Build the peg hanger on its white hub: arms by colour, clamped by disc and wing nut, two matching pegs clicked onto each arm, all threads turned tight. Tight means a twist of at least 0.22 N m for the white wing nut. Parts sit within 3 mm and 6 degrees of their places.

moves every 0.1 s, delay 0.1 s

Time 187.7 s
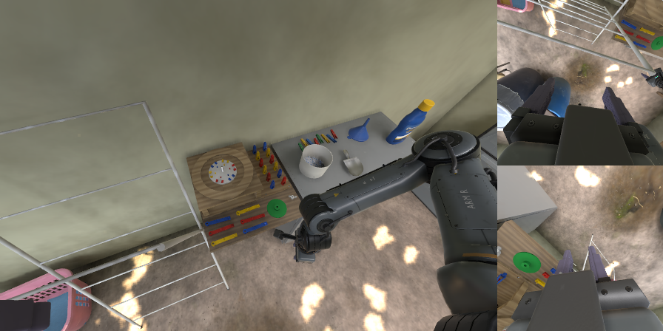C556 R545689281500600500490500400032e606583305 L427576237500600500589500546094e400510167 E473556

B520475571
B521474574
B520475573
B519476568
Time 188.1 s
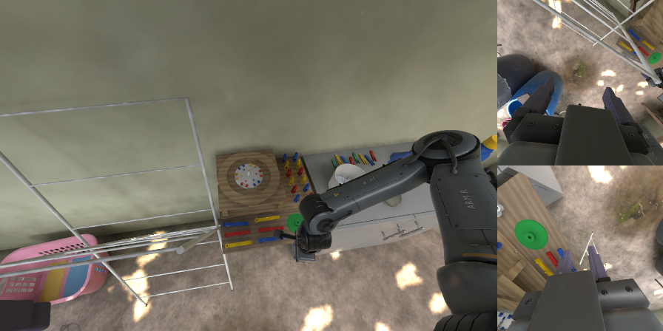C556 R545689281500600500490500400032e606583304 L427576237500600500589500546094e400510168 E473556

B517478561
B515481552
B511486541
B507490528
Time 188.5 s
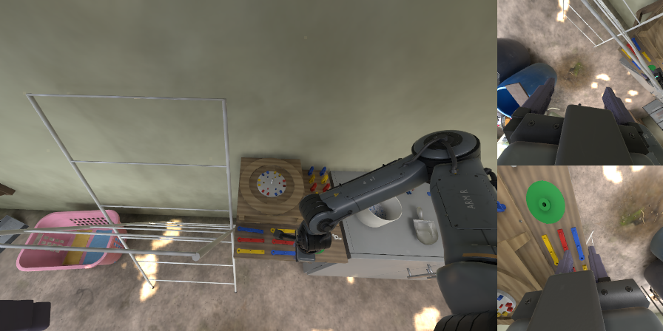C556 R545689282500600500490500400032e605583306 L427576237500600500589500546094e401510167 E473556

B504495514
hold
hold
hold
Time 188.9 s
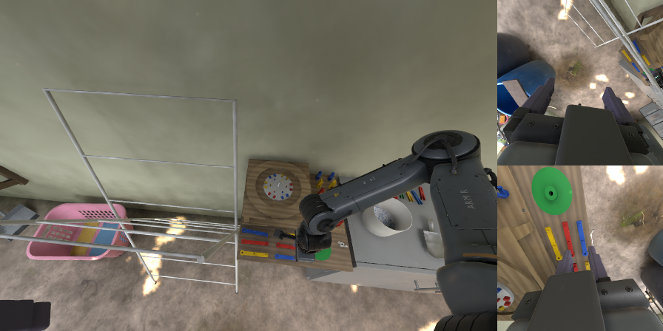C556 R545689282500600500490500400032e604583308 L427576237500600500589500546094e402510166 E473556

hold
hold
hold
hold
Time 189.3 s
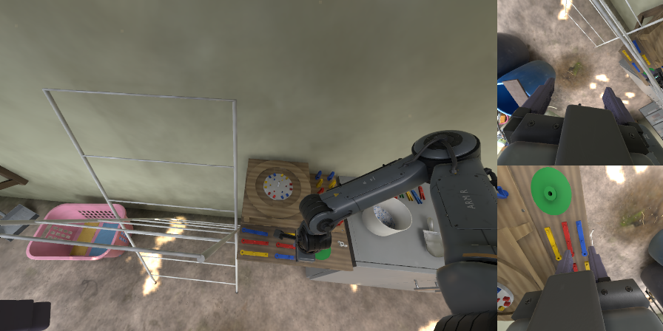C556 R545689281500600500490500400032e604583308 L427576237500600500589500546094e402510166 E473556

E490502
E464508
E433515
E411520
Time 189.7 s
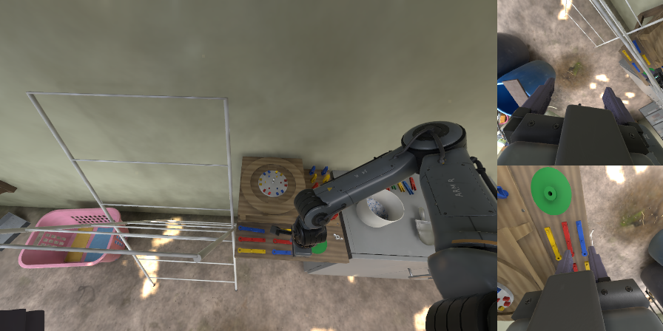C557 R541688285500600500498500400032e597582317 L427576231500600500585500553094e407510158 E468557

E408521
E427516
hold
hold
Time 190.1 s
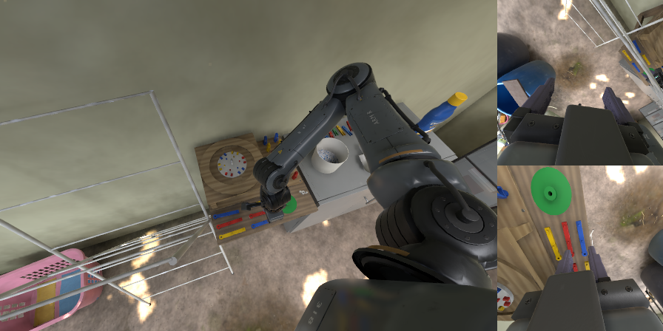C562 R519687297500600500534500406032e561581346 L432574206500600500561500579094e439508131 E448561

hold
hold
hold
hold
